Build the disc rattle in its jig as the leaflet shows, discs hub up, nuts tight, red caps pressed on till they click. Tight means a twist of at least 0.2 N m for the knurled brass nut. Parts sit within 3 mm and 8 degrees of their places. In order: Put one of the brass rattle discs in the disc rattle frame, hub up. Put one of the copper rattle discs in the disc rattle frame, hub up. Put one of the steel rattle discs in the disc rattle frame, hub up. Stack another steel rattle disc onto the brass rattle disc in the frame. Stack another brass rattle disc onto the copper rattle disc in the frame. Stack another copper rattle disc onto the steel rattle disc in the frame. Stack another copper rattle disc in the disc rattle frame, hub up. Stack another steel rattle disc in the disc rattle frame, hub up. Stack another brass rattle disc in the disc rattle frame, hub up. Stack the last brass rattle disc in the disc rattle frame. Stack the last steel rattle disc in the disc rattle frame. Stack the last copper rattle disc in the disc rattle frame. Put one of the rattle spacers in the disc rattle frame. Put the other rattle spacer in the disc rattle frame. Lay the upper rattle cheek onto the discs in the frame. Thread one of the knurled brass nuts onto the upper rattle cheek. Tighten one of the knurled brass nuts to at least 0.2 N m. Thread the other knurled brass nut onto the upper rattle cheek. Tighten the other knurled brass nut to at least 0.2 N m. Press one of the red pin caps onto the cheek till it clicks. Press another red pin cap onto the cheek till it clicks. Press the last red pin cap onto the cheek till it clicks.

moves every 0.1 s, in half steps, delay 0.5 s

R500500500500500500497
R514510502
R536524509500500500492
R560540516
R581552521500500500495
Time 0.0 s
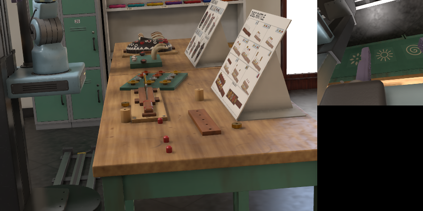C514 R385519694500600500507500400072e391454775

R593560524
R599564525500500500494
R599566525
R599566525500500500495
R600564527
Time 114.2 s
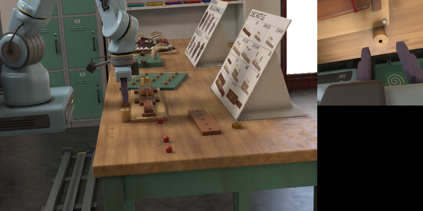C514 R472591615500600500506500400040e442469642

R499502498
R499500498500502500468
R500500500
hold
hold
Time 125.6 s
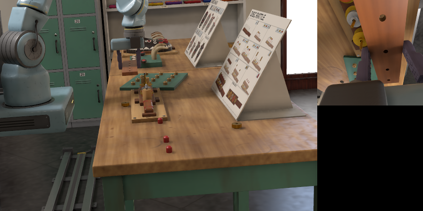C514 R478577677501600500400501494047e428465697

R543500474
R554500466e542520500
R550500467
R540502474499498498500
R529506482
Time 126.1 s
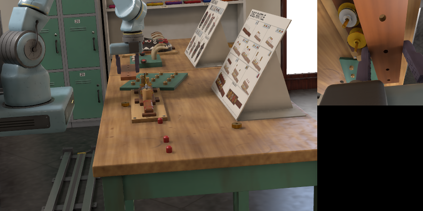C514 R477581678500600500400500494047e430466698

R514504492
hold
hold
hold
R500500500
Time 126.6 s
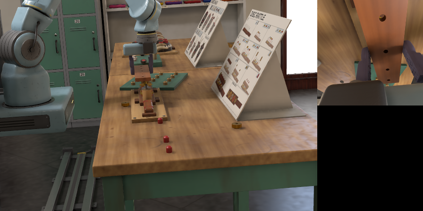C514 R490581670501600500400501493047e441471697

R500504500
R500508500
R499510498
R499510498
R500510500
R500510500
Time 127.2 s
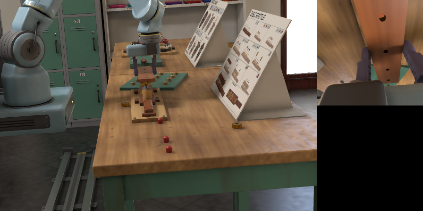C514 R491581670501600500400501493047e441471697

R500510500
R500510500
R500510500
R500510500
R500508500
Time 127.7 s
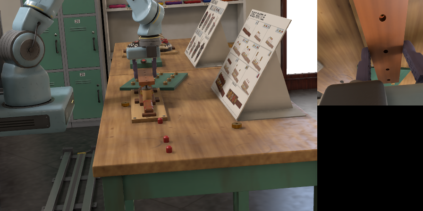C514 R491584669501600499400501493047e443473697

R500508500
R500510500
R500510500
R500500500
hold
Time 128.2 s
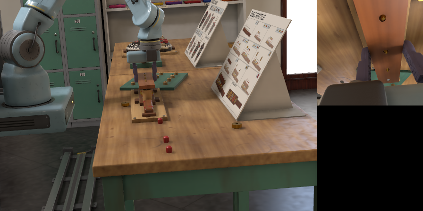C514 R491587669501600500400501493047e445474697

hold
hold
hold
hold
R500500500500500500510
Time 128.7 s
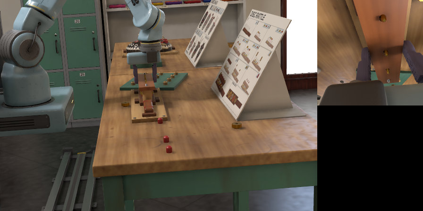C514 R491588669501600500400501493047e445474697

hold
hold
hold
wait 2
R504478499500494500500
R504458499500482500500
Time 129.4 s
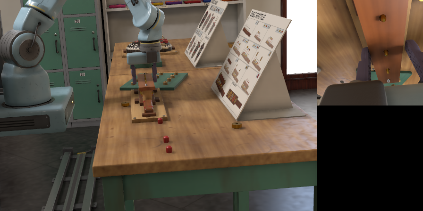C514 R491588669501600500400501493058e445474697

R489458495500458500500
R473472490500436500492
R458488483500418500500
R446504479498404501484
R437518476498400501500
R433526474500400500495
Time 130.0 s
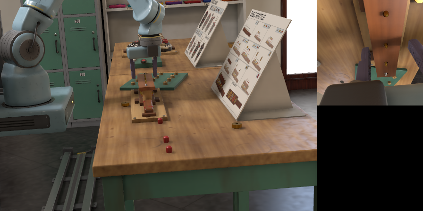C514 R491582669501600500402501483058e443472695

R437530476500404500500
R447534481498414501500
R466540487498436501500
R480542492500460500500
R490526497500480500500
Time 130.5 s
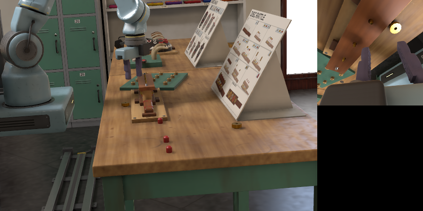C514 R476583663501600500456501410036e435463678

R497508500
hold
hold
hold
hold
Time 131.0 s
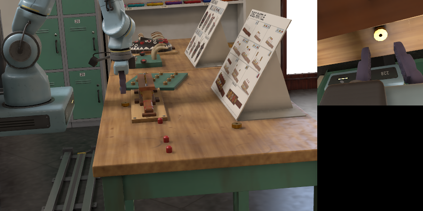C514 R467592660500600500506500400036e440465669

B500504500
B500516500
B500532500
B500544500
B500547500
B501541501
B501528501
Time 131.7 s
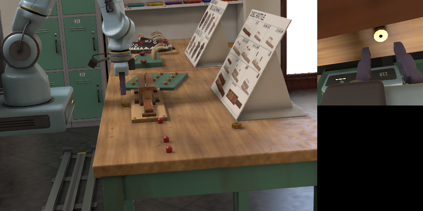C514 R467592660500600500506500400036e440465669

hold
hold
hold
hold
hold
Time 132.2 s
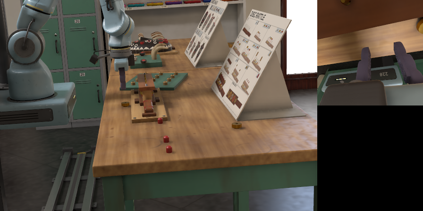C514 R466592683500600500507500400036e439465693

hold
hold
B500499500
B500490500
B500476500
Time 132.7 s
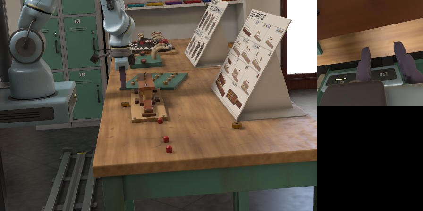C514 R466592684500600500507500400036e439465693

B499462500
B499451500
B500446501
B499447501
B499453501
B500464500
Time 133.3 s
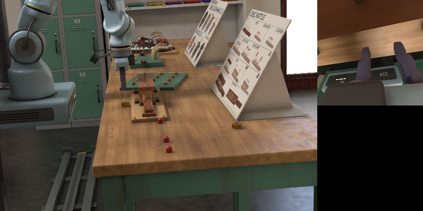C514 R467592678500600500507500400036e439465684

B500479500
hold
hold
hold
hold
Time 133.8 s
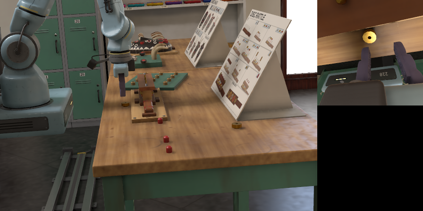C514 R468592650500600500507500400036e440465657

hold
hold
R498492521
R497486544
R495486555
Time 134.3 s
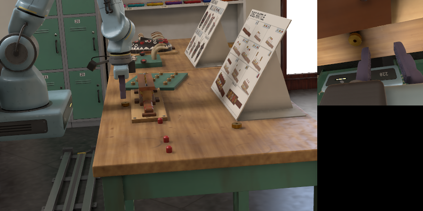C514 R468592648500600500507500400036e441465656

R495492548
R498506531
R499516516
R501514504
hold
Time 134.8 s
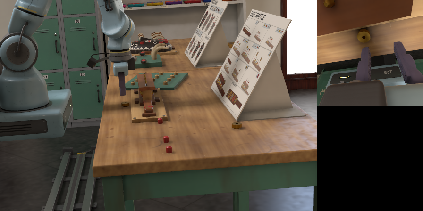C514 R467590655500600500507500400036e437463661

hold
hold
hold
R500512500500502500500
R500522500
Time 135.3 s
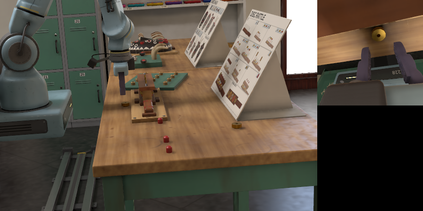C514 R467592659500600500507500400036e439464664

R500528500
R500526500
R500528497
R500526497500500500493
R500518497
R501510494
hold
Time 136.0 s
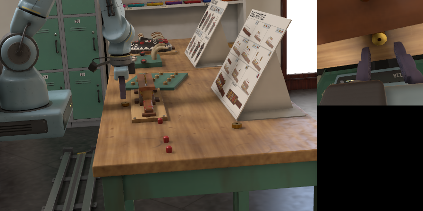C514 R467596659500600500506500400036e443467663

hold
hold
R500500500500500500471
hold
hold
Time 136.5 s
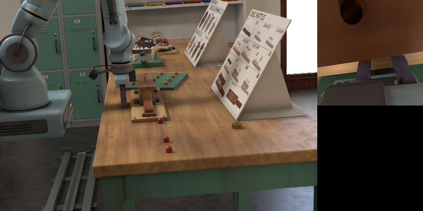C514 R467602658500600500506500400029e450471660

hold
hold
hold
hold
hold
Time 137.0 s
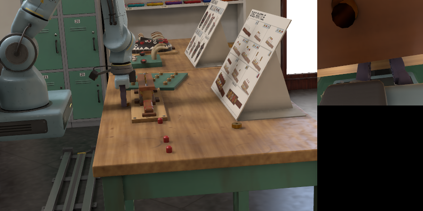C514 R467602658500600500506500400025e450471660

R498484504500490500500
R496468508500474500500
R493464515500448500500
R491468521500424500500
R489466530500410500500
R488464535500406500500
